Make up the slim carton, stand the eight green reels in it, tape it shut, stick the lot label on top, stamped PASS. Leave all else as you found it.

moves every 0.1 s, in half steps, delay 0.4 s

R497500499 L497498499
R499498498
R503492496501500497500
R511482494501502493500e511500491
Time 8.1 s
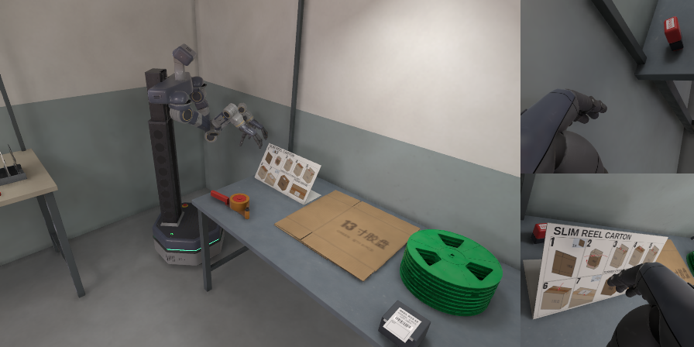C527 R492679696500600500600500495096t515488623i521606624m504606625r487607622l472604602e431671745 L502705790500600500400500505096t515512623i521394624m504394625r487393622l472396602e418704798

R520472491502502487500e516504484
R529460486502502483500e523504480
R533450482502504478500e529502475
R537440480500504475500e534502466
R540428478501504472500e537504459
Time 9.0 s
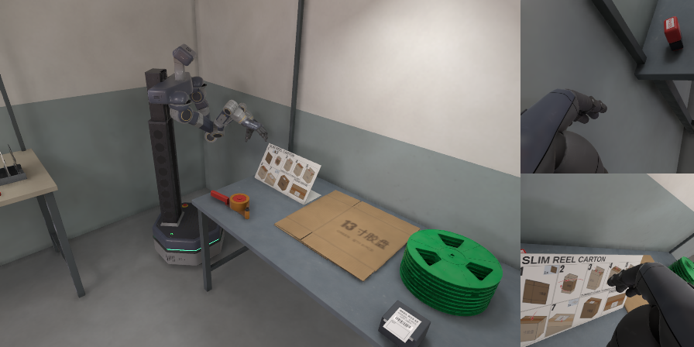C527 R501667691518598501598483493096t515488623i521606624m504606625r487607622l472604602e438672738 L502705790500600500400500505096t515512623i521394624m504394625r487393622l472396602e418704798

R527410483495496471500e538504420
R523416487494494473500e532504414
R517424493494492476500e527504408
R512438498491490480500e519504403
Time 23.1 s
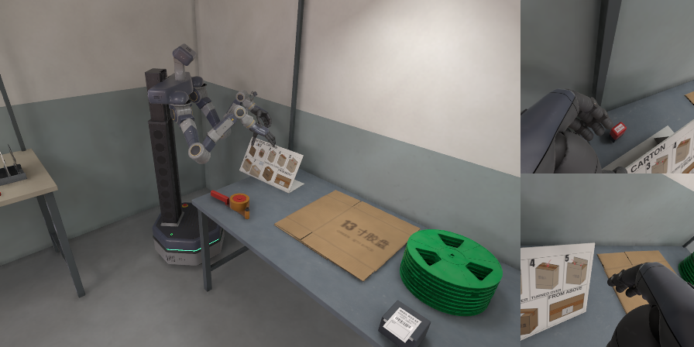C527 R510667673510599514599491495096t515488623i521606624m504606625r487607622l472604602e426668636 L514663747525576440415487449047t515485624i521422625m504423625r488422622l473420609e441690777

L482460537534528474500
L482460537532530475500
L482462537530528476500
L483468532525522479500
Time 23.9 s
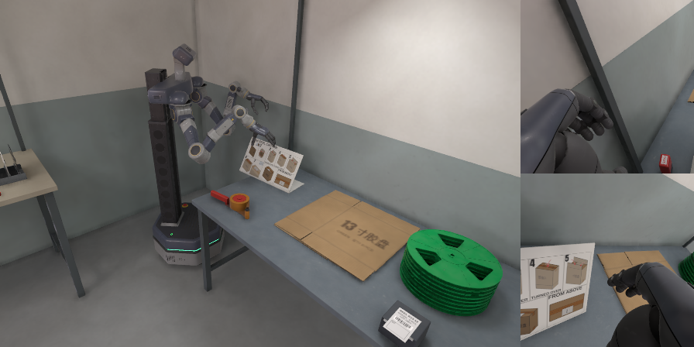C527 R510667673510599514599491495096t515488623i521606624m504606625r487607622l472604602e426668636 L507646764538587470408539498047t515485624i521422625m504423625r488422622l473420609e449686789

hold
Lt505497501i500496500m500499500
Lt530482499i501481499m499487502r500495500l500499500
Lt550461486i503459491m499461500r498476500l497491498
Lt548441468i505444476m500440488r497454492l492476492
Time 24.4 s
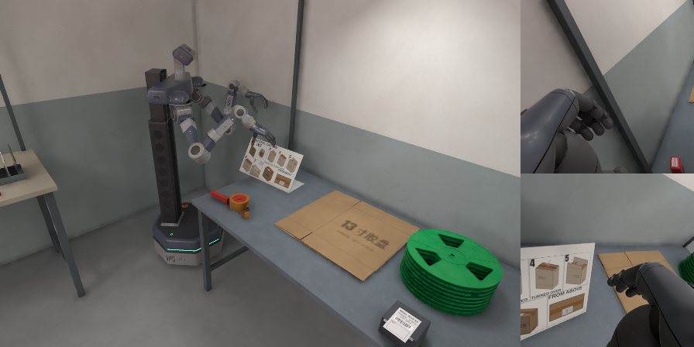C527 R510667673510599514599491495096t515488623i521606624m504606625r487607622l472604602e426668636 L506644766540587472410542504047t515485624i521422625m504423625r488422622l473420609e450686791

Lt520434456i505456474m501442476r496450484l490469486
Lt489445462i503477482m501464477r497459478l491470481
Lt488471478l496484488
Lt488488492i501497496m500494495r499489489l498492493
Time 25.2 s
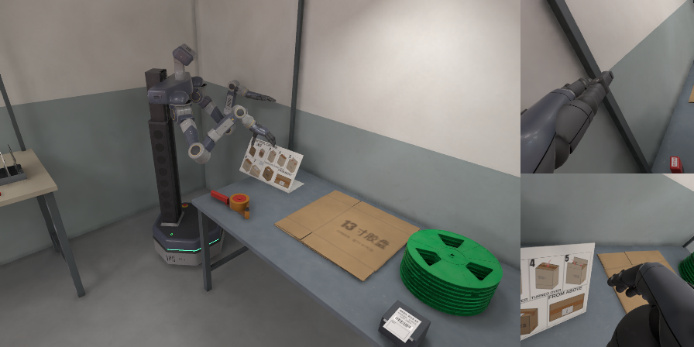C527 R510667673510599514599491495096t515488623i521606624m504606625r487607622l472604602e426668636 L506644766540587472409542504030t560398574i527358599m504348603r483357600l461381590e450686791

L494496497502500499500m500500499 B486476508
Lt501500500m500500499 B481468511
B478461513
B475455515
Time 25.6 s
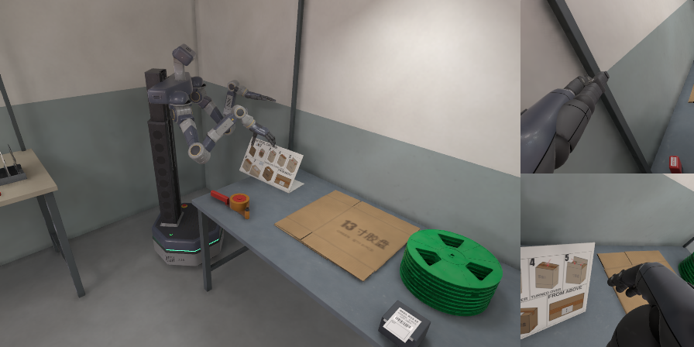C527 R509667671509599513600491496096t515488623i521606624m504606625r487607622l472604602e425668633 L505645764539587472409542503029t556396574i527356596m504347603r482355597l460377585e447686788

Lt497499500 B472450516
Lt496499500 B469446517
R497498499 Lt497499500 B468443519
Lt501500500 B468442519
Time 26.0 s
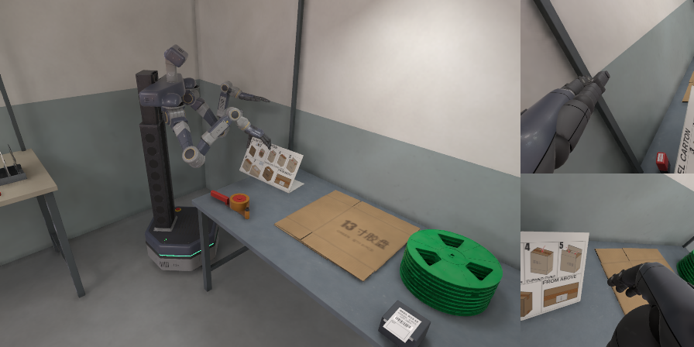C527 R501667660509599514600491500096t515488623i521606624m504606625r487607622l472604602e419668619 L493644753541587474409542500030t557397574i527356597m504347602r482355597l460377585e436686775

B467441519
B467442519
Lt501500500 B469444519
B471447517
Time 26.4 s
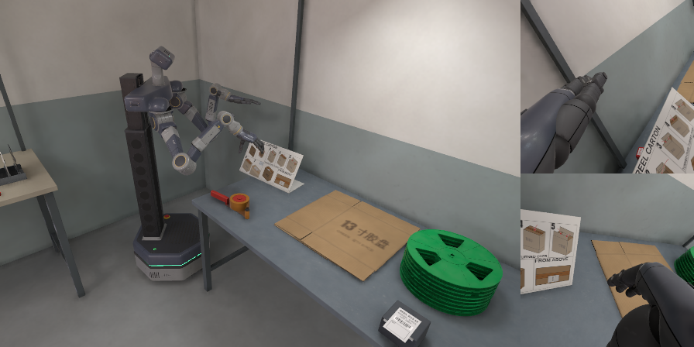C527 R492667645508599514599491505096t515488623i521606624m504606625r487607622l472604602e413668603 L480644737542587476410542496029t554395574i527356597m504347602r482355597l460377585e423686759

B473451516
Lt497499500 B475457514
Lt496499500 B479463512
Lt497499500 B483470510
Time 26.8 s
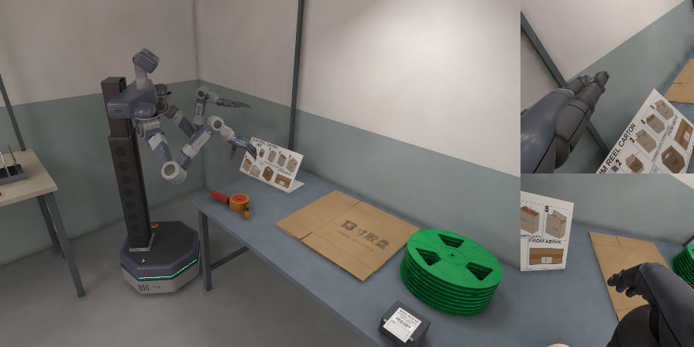C527 R482667625507599515599491511096t515488623i521606624m504606625r487607622l472604602e405668575 L463644716544588479410543490030t557396574i527356597m504347602r482355597l460377585e404686732

Lt501500500 B487478508
B492486505
B497494502
Lt501501500 B499494502
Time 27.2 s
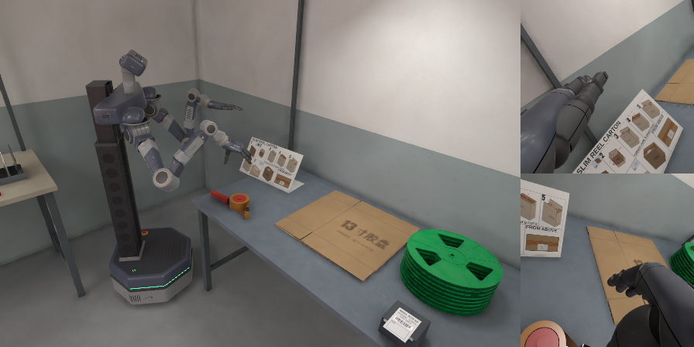C527 R476667612507599515598491515096t515488623i521606624m504606625r487607622l472604602e402668560 L454644703544588481410543487029t553395574i527356597m504347602r482355597l460377585e394686716

B499484504
Lt499500500 B498471508
B497459511
B496450514
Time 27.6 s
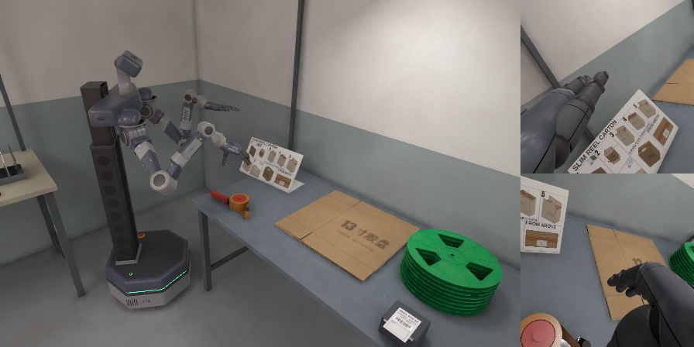C527 R475667610507599515598491516096t515488623i521606624m504606625r487607622l472604602e401667556 L453644700545588481411542486029t556396574i527356597m504347602r482355597l460377585e392686713

B496444516
Lt501500500 B496442517
B496442516
B496445515
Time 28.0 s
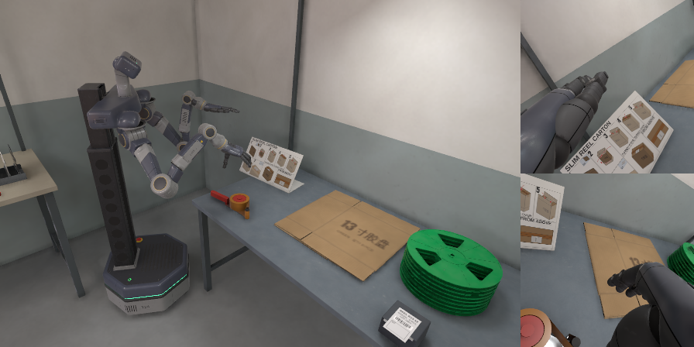C527 R478667598506599515598491519096t515488623i521606624m504606625r487607622l472604602e406668542 L452644687545587482411542483029t555396574i527356597m504347602r482355597l460377585e392686698

B497449514
B497457513
B497467510
R497498506498500501500 B498479506
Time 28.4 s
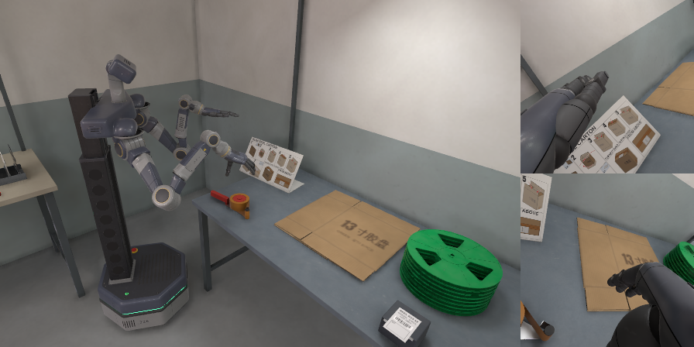C527 R484667580505599516597491524096t515488623i521606624m504606625r487607622l472604602e414668520 L453644668546588485412542478029t556396574i527356597m504347602r482355597l460377585e392686675

R495496507 B500491502
B502495501
B504491503
B507481507
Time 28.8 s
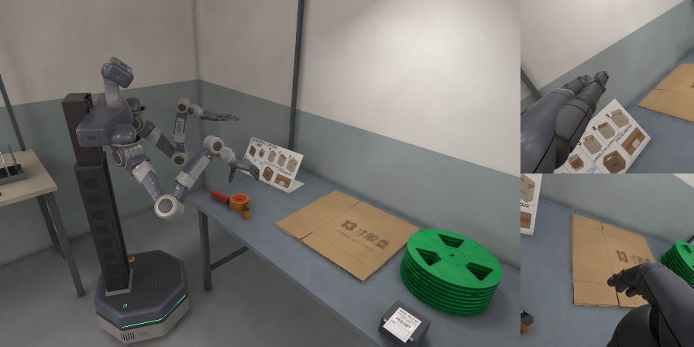C527 R487667569505599516596491527096t515488623i521606624m504606625r487607622l472604602e419668509 L454644656546588487413542476029t556396574i527356597m504347602r482355597l460377585e392686664

B510472509
B513464511
B516458514
B519452516
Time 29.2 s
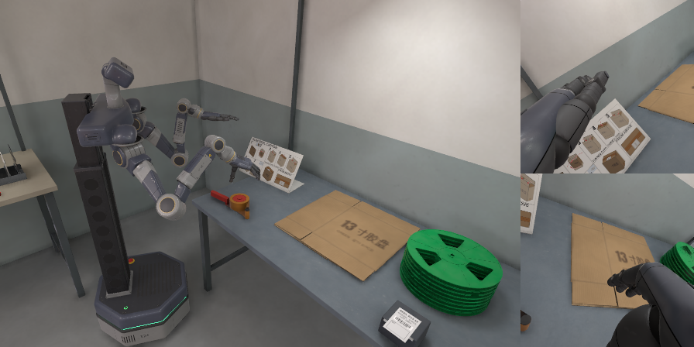C527 R489666569504599515596492528096t515488623i521606624m504606625r487607622l472604602e422667506 L455644656547587486413542475029t556396574i527356597m504347602r482355597l460377585e394686661

B521447517
B522443519
B523440520
B524438521
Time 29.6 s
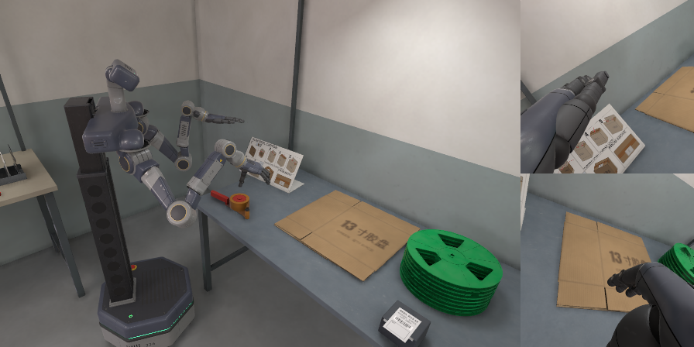C527 R503667558504599516594492532096t515488623i521606624m504606625r487607622l472604602e439667493 L465644643547587489414542471029t556396574i527356597m504347602r482355597l460377585e404686646

B525436521
L498500501 B526436521
B525437521
B524439520
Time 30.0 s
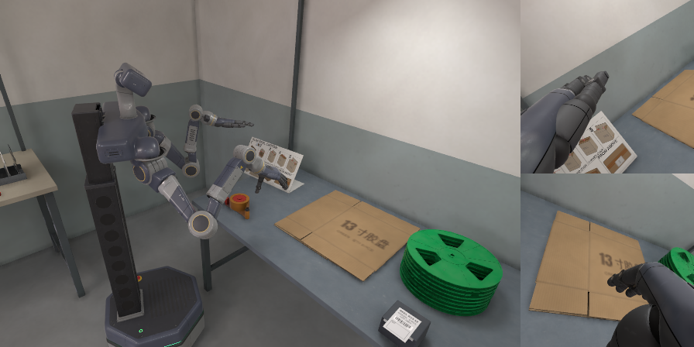C527 R522667546503599516592492538096t515488623i521606624m504606625r487607622l472604602e462667477 L480644629548588492416542466029t556396574i527356597m504347602r482355597l460377585e418686627

B523442519
B521446518
B519451516
B517456514
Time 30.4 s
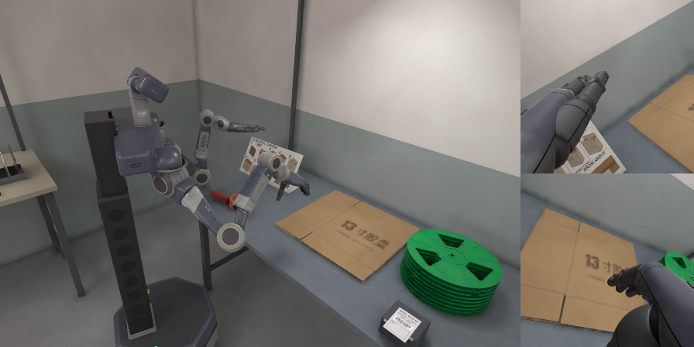C527 R544667534501599516590492543096t515488623i521606624m504606625r487607622l472604602e488667462 L496644614548588495418542461029t556396574i527356597m504347602r482355597l460377585e434686609

B514463512
B511470510
B508478508
B505486505
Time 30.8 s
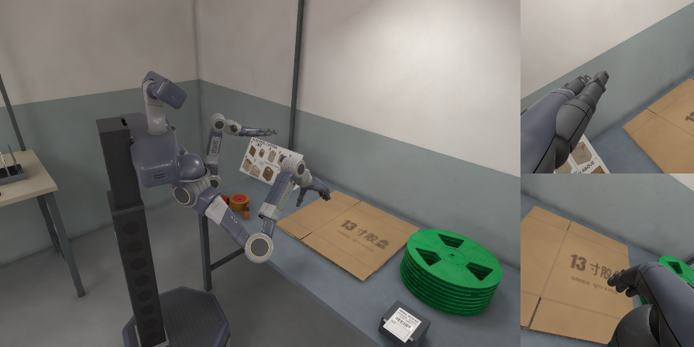C527 R560667526501599516588492547096t515488623i521606624m504606625r487607622l472604602e505667453 L508644604548588497420542457029t556396574i527356597m504347602r482355597l460377585e445686598

B502494502
B501496501
B501490503
B502481506
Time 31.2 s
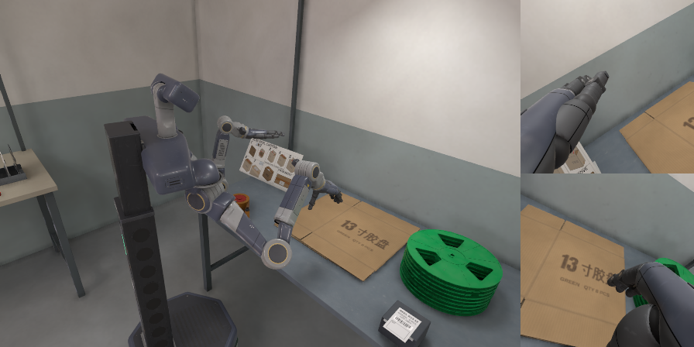C527 R570667522500599516586492550096t515488623i521606624m504606625r487607622l472604602e519667446 L516644598548588498422542455029t556396574i527356597m504347602r482355597l460377585e454686589

B503473508
B504465509
B505458511
B506452514
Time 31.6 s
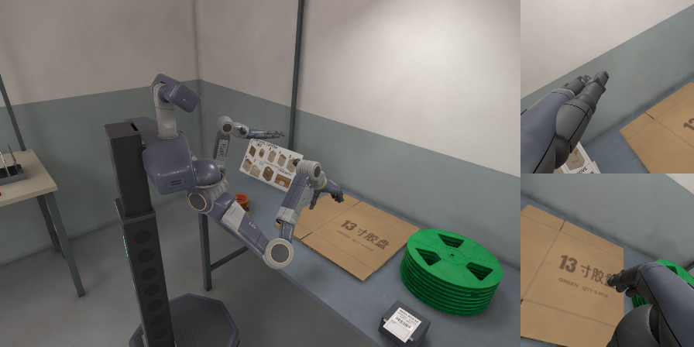C527 R571666521500599516586491551096t515488623i521606624m504606625r487607622l472604602e523667443 L517644597549587498422542454029t556396574i527356597m504347602r482355597l460377585e456686585

B507447516
B507443517
B507440517
B508437518
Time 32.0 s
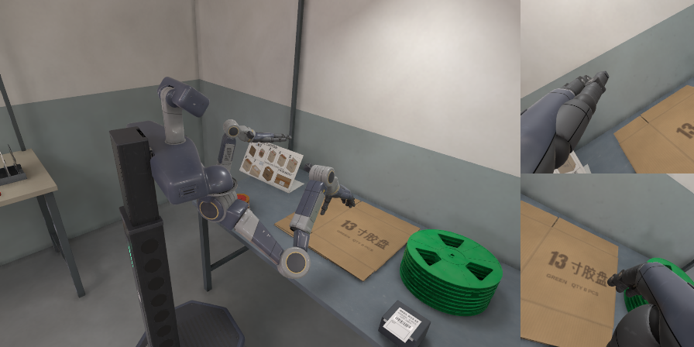C527 R581667513500599516584492553096t515488623i521606624m504606625r487607622l472604602e532667436 L524644587548588500423542452029t556396574i527356597m504347602r482355597l460377585e462686576

B508434519
B508434519
B508434519
B509435518
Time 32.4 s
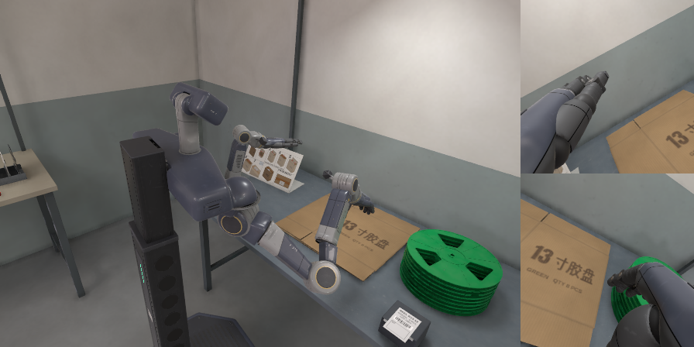C527 R598667499499599516581492558096t515488623i521606624m504606625r487607622l472604602e556667418 L537644570548588503426542447029t556396574i527356597m504347602r482355597l460377585e478686554

B508438518
B507442517
B507445516
B506450514
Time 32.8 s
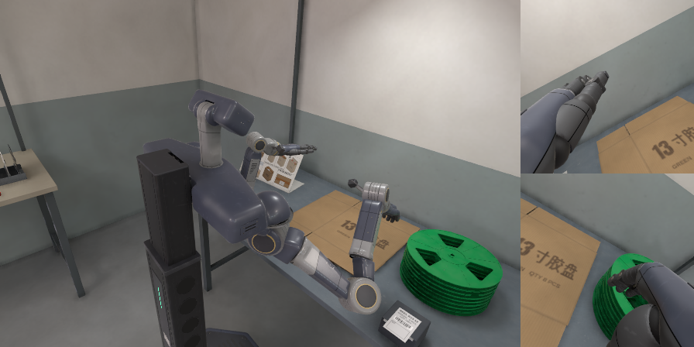C527 R617667486498599516577492563096t515488623i521606624m504606625r487607622l472604602e579667403 L552644553548588506430542443029t556396574i527356597m504347602r482355597l460377585e493686534

B505456513
B504463511
B504470509
B503478506
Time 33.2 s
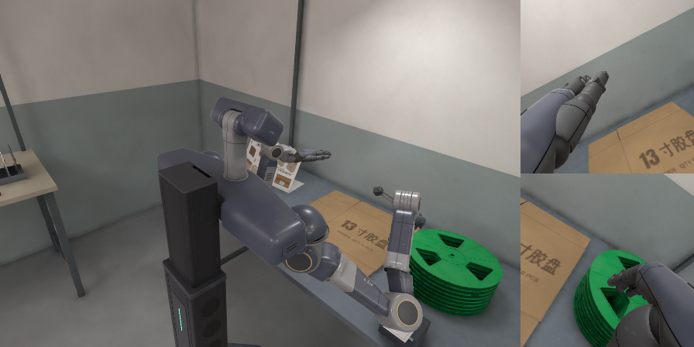C527 R631667478497599516574492566096t515488623i521606624m504606625r487607622l472604602e595667394 L564644542548588508432542440029t556396574i527356597m504347602r482355597l460377585e504686522

B502486504
B500493502
hold
hold
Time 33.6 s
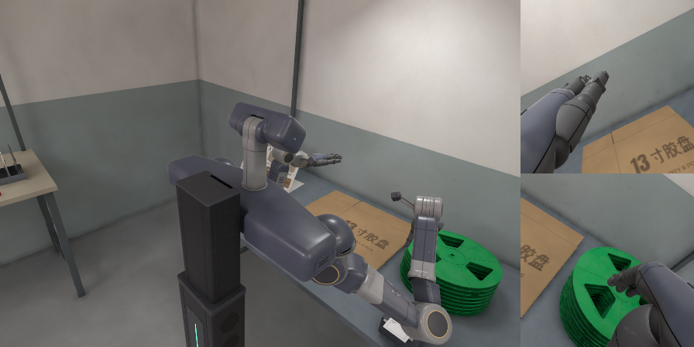C527 R643667472496599516572492569096t515488623i521606624m504606625r487607622l472604602e611667386 L573644533547588510434542438029t556396574i527356597m504347602r482355597l460377585e515686510

hold
hold
hold
hold
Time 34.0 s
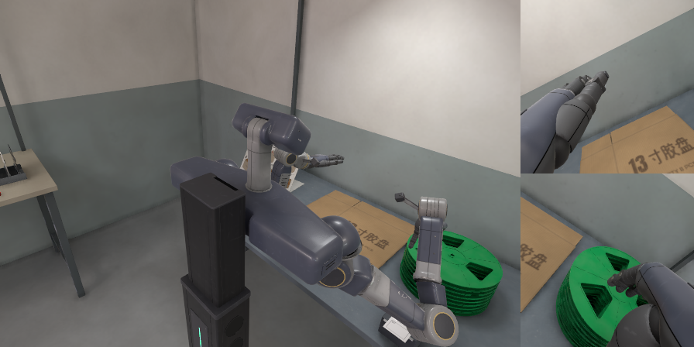C527 R643667471497599516572491569096t515488623i521606624m504606625r487607622l472604602e613667385 L573644533547588510435542437029t556396574i527356597m504347602r482355597l460377585e516686509

hold
hold
R491508512t500506501i500494501m500493500r500493500l500495503 L496512493501500502500
R485520527498500501500t500512501i500488501m500488500r500488500l500491505 L495530487500500504500
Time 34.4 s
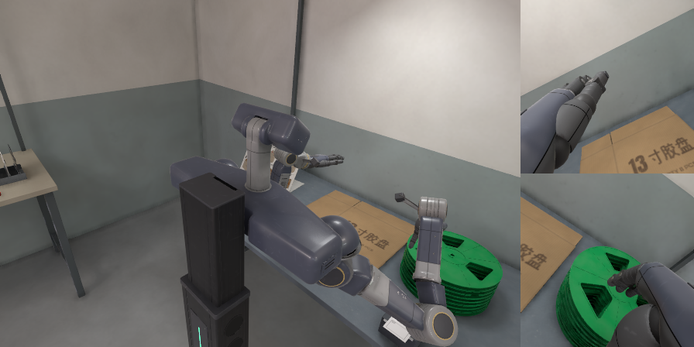C527 R644667471496599516572492569096t515488623i521606624m504606625r487607622l472604602e613667385 L574644533547588510434542437029t556396574i527356597m504347602r482355597l460377585e516686509

R474536548497500504500t500512501i500487501m500488500r500488500l500491504 L494558476499502507500
R462550569496500505500t500513500i500488500m500488500r500488500l501490504 L492580465499502510500
R456558581496502505500t500512500i500489500m500488500r500488500l501492503 L491594459498502513500
R453562585496502505500t500512500i500489500m500488500r500488500l500489502e498510558 L492600456498502513500
R453564585495500503500t500512500i500489500m500488500r500488500l500488501e496508559 L491602455498502513500
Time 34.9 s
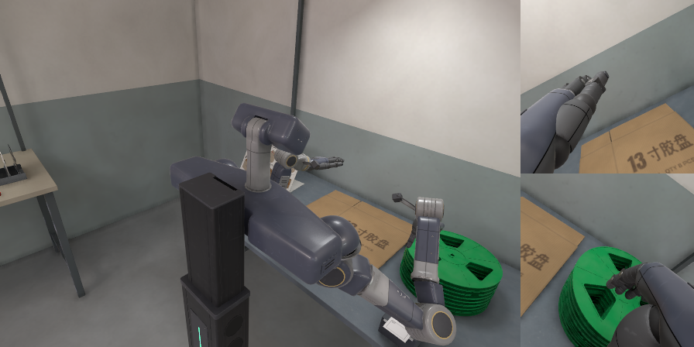C527 R642670475496599515572493569085t515497624i521596626m504597625r488598622l472598606e613669389 L573649531545589510433541438029t556396574i527356597m504347602r482355597l460377585e512691505

R455564584495500503500t500504500i500499500m500499500r500495500l500494500e492508564 L490602453499502514500
R454564587497500504500t501513498i500494499m500497499r500496500l500496500e489508568 L491602455499502514500
R454564587497502504500t500502500i500497500m500496500r500498500l500498500e486506569 L492602456498500513500
R455564584496502505500t500503500m500497500e482502571 L492602456498500513500
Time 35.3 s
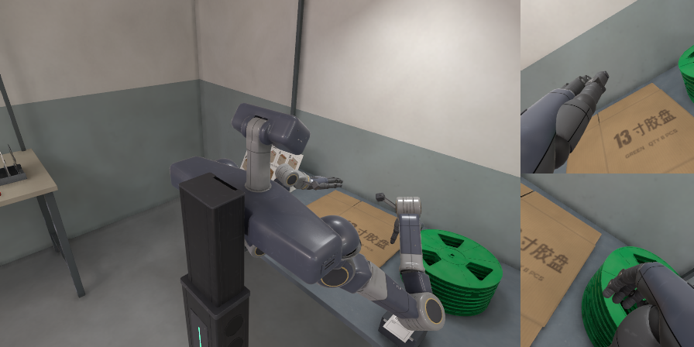C527 R632684493492599511573498569057t515511624i521582626m504583625r488583622l473585610e612671402 L571670522537593508429534438029t556396574i527356597m504347602r482355597l460377585e497702492

R455562584496500505500t500512498i500492499m500494499e479500573 L491602455499502514500
R455564584496500505500t500499500i500499500m500499500r500499500e473498576 L491602455499502514500
R456564586497502504500i500501500e470492578 L493602454498502513500
R456562586497502504500 L494602455498502513500
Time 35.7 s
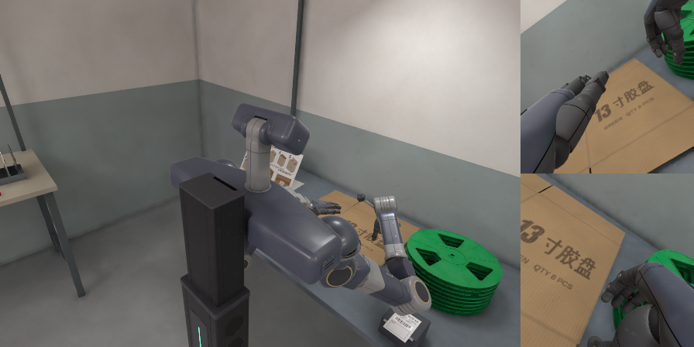C527 R624696510489599508573503568042t516521624i521577625m504579625r488578622l472579610e610672413 L570691513528596507426526438029t556396574i527356597m504347602r482355597l460377585e484706483

R457562583497500504500 L493602454499502514500
R458558582497500504500 L492596456501502513500
R461554574497502504500 L492588461500502512500
R471538555499502503500 L494564472499502507500
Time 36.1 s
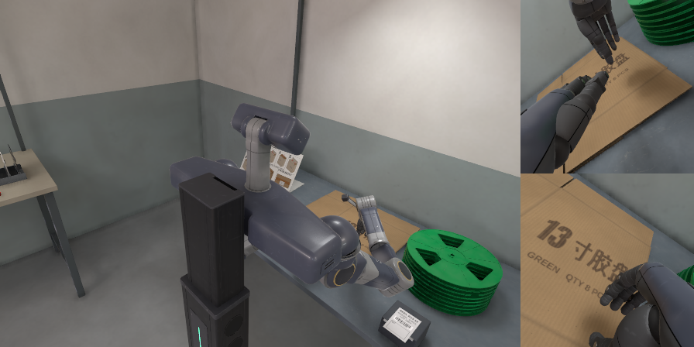C527 R614711529485599504573508568038t515522624i521574625m504575625r488576622l472578610e605671430 L568713503518598505423517439029t556396574i527356597m504347602r482355597l460377585e470707475

R482522533499500503500 L497540481500502504500
R494508515 L499518489499500503500
R499502503
hold
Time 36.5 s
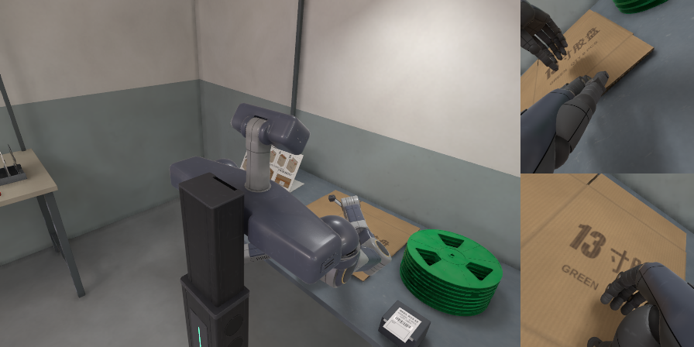C527 R604726548481598501573513567042t515518624i521575625m504576625r488576622l472578610e591667452 L566737493507600505420508440029t556396574i527356597m504347602r482355597l460377585e464706473

hold
hold
hold
R501498497 L502498499
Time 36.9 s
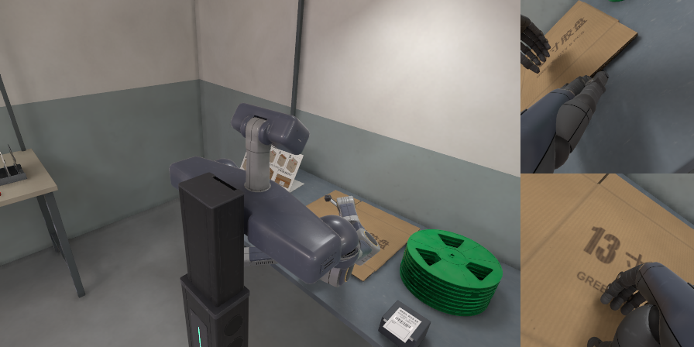C527 R603728551480598500573514567042t515518624i521575625m504576625r488576622l472578610e588666454 L565741491505600504420507441029t556396574i527356597m504347602r482355597l460377585e463706473

hold
R501498497
hold
hold
hold
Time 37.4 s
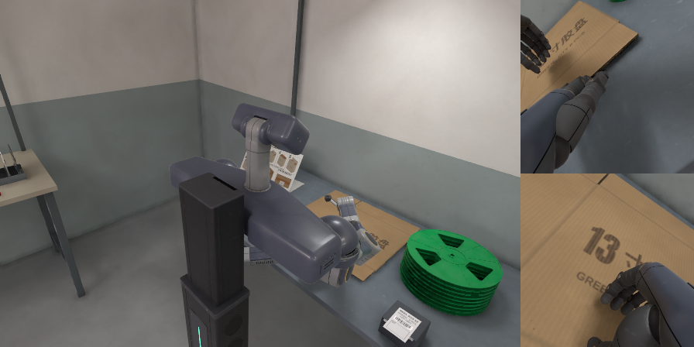C527 R603728551480598501573514567042t515518624i521575625m504576625r488576622l472578610e588666454 L566740491506600504420507441029t556396574i527356597m504347602r482355597l460377585e464706473

R499502498 L500500500
R499508498 L502502499498500501500
R498516496 L503506501497500504500
R498524496 L504508503496500505500
R499526498 L505510504496500505500
R499522498 L505510504497500506500
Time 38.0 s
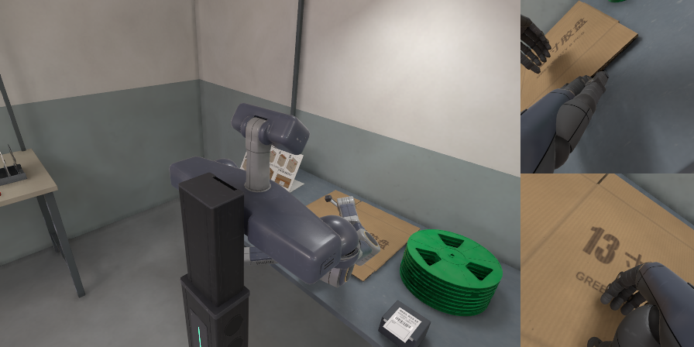C527 R603729551480598501573514567042t515518624i521575625m504576625r488576622l472578610e588666454 L566741491505600504420506441029t556396574i527356597m504347602r482355597l460377585e464706473

R499518498 L505508504
R498514496 L505508504498500501500
R497516495 L507506505
R497516495 L508506507
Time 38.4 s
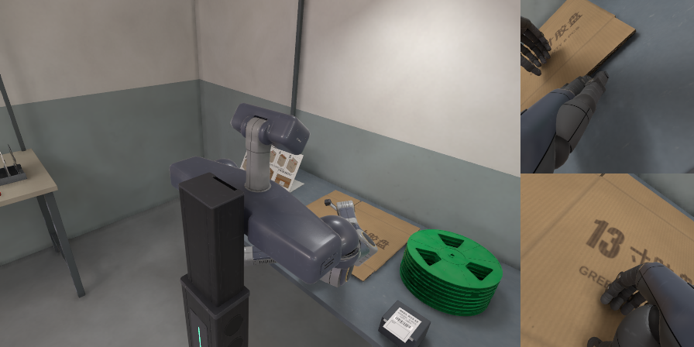C527 R603734551480598501573514567042t515518624i521575625m504575625r488576622l472578610e586667455 L567743492501600501420501440029t556396574i527356597m504347602r482355597l460377585e467706475

Rm500503502r500502501 L509504509
R496516493i500501500m500504502 L509500509
Rm500505503r500503501 L509498509
Rm500506503r500504501 L507500508
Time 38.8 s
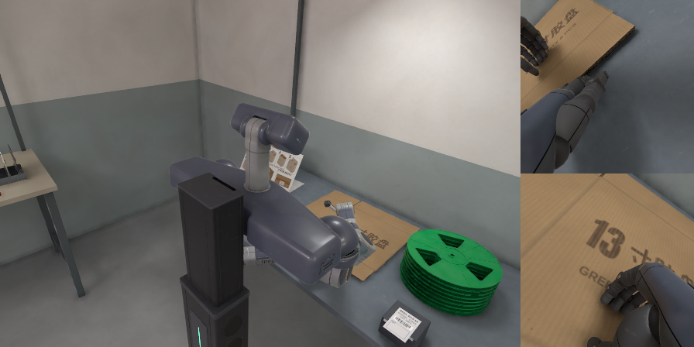C527 R604735552482598502573512567041t515518624i521575625m504573624r488575621l472578610e585667456 L568745494500600500420500440029t556396574i527356597m504347602r482355597l460377585e469706475

L506500506m500499500
Rm500507503 L505498504m500499499
Rr499504501 L503498505m500498497
Rm500507504r499505501 L503496505502500499500m500498498
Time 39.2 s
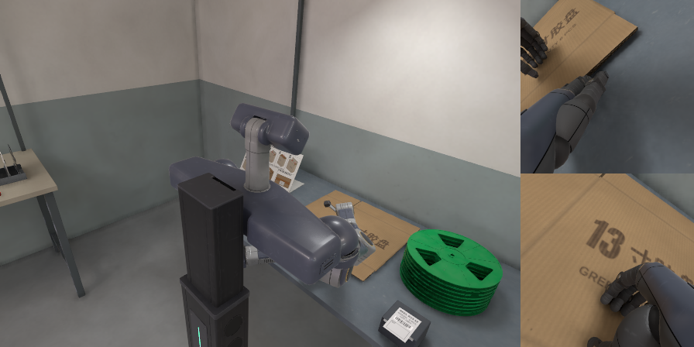C527 R604735552482598502573512567041t515518624i521575625m504573624r488574621l472578610e585667456 L570745495500600500420500441029t556396574i527356597m505348603r482355597l460377585e471707476

Rm500508504 L502492504504500495500m499496495r500499499
L504488503506500490500
Rm500509504 L506484506512500484500m499496495r499499499
Rm500510504 L510482510516500480500m499495493r499499498
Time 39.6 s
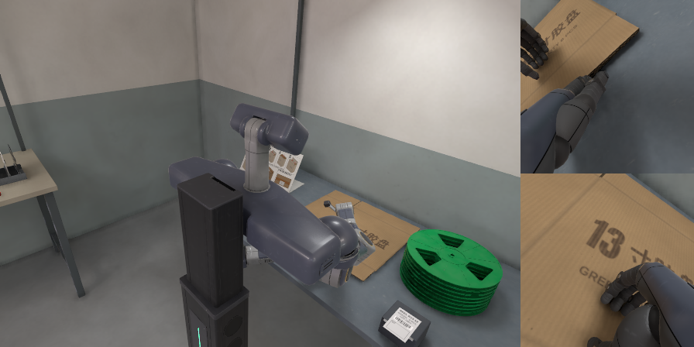C527 R604735552482598502573512567041t515518624i521576625m504574624r487575621l472578610e585667456 L571744496501600501420501441028t556396574i527356597m505350606r483355598l460377585e471707476

L514482513515500478500r499499498
R496518493m500511504r500504501 L517482514515500478500m498491489r500498498
Rm500511504 L518482515514498481500m498489487r500499498
Rr501502500 L519482517512500484500m498488485r500498497
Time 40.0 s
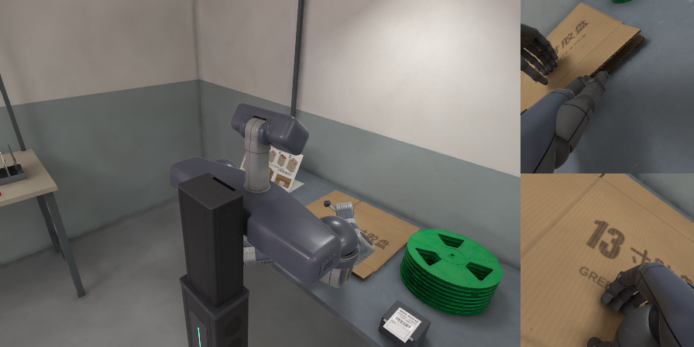C527 R604735552482598502573512567041t515518624i521576625m504573625r487577622l472578610e585667456 L572742497511599508420514441026t556396574i527356597m505353610r482355598l460377585e467706474

Rm500510503 L520486519508500489500m498487484
Rr500498500 L521492521m498487482
Rr500497500 L517494518m498487482r500498497
Rm500506503 L511494512m499488483r500498497
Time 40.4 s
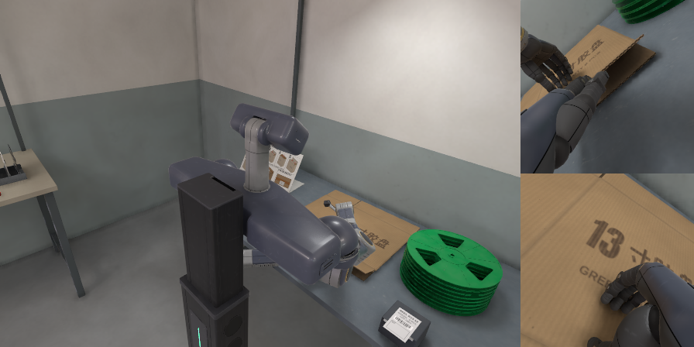C527 R604734552482598502573512567043t515518624i521576625m504576625r487580622l472578610e585667456 L575740500522596517423528443025t556396574i527356597m504355612r482357600l460377585e465706473

Rm500503503 L508496510m499488483
Rr500499499 Lm499488483r499499498
Rm499501502 L503498505m499487483r499499498
Rm499500502 Lr499499498
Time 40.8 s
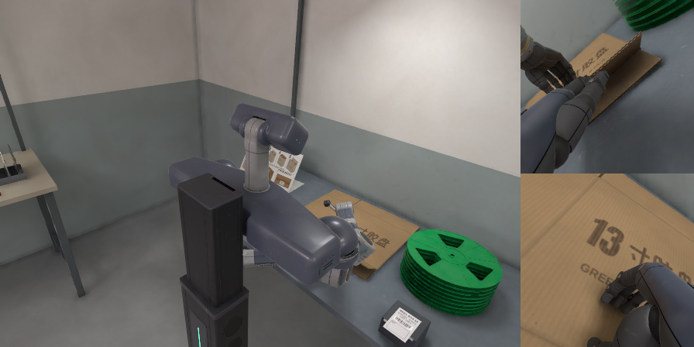C527 R604734552483598502573511568045t515518624i521576625m504581626r488578622l472578610e585667456 L578739502525595518423531443026t556396574i527356597m504353607r483356599l460377585e467706474

Rm499499502 Lm498485482
Lm499487485r499501499
Rm500498502 L500498504498500501500m499488486r499501499
Rm500497502 L496500502496500505500r499501499
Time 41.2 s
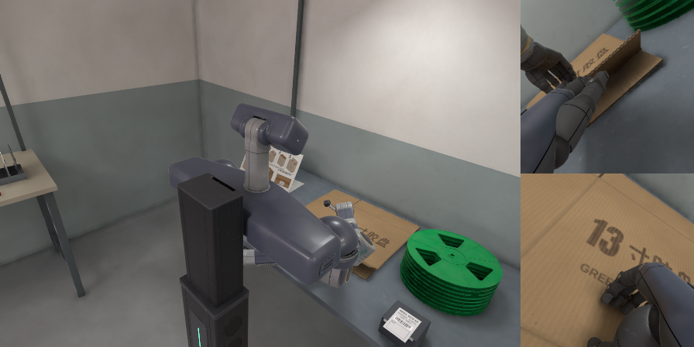C527 R604734552483598503573511568045t515518624i521576625m504580626r488576621l472578610e585667456 L578739503525595519424531443028t556396574i527356597m504350602r483354596l460377585e467706474

L487504501491500509500r498500498
Rm500496502 L475510500488502516500m498492488r499498497
L463514504486504519500m497493490r500498498
Rm499495501 L456512515486506517500m497494492
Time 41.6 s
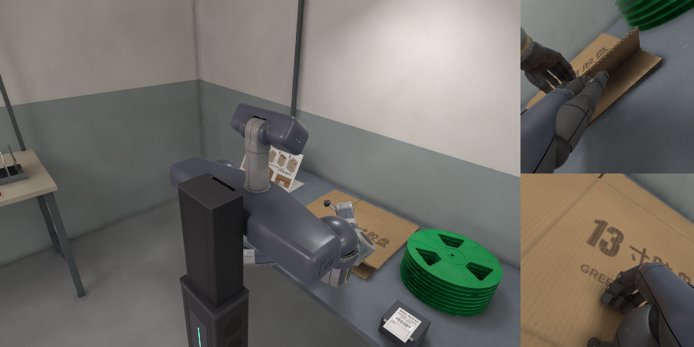C527 R604734552483598503573511568045t515518624i521576625m504580626r488576621l472578610e585667456 L578740502523596518423529443030t556396574i527356597m505345597r482355597l460377585e467706474

L450508525491510512500m497496495r501498497
Rm499495501 L444502540496514505500
L442498548498516501500r500501500
Rm500494500 L441498551498516501500m499499498r500502502
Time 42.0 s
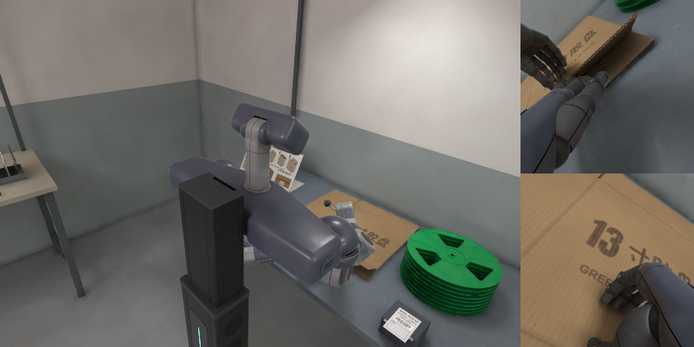C527 R604734553483598503573511568044t515518624i521576625m504578626r488576621l472578610e586667456 L570743503511599508418514444034t556396574i527356597m505338590r482354597l460377585e466706473

L442500552501516502500m499500501
Rm500493500 L442500552501516502500m499501502
L446500550500516500500m499502504
L458500548500516500500m500504506
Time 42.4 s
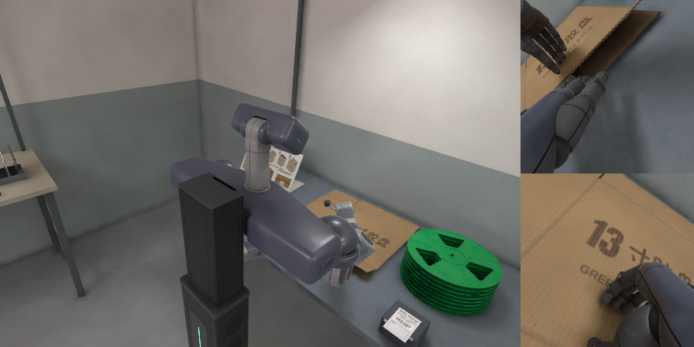C527 R604734553483598503573511568044t515518624i521576625m504578626r488576621l472578610e586667456 L560743511509600504413510453034t556396574i527356597m503337589r482354596l460377585e461705468

L475502546501512502500m500505507
L500504541501508502500m501506508
L517508534
L522510527m501503503
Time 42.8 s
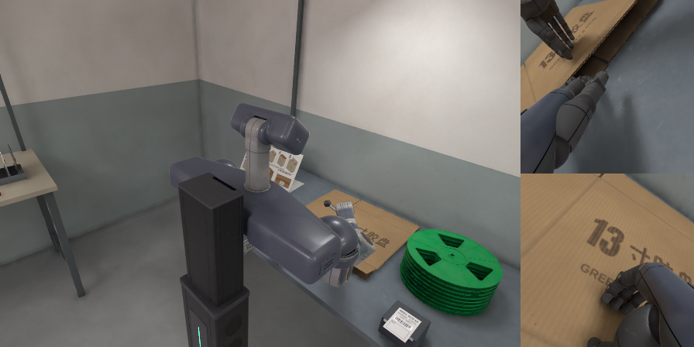C527 R604734552483598503573511568042t515518624i521576625m504575625r488576621l472578610e585667456 L547743524509600503407509465033t556396574i527356597m503340594r482355598l460377585e461704464

L520514519
L513520511r499498498
L506520503l499500501
Rm500497501 L499518498m500501502
